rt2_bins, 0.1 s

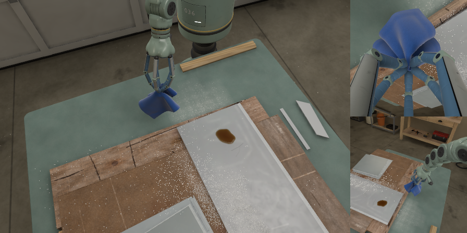R 633 109 231, 38 8 -92, 61 73 31, 7, tips 0 -10 191, 10 -3 191, 5 6 191, -6 9 191, -7 -2 192. Camera 1123 500 1011, -44 -31 -84, -47 88 -7

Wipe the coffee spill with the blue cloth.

0 126 147 128 129 128 133 170 128 128 128 128 128 128 128 128 128 128 128 128 128 128 128
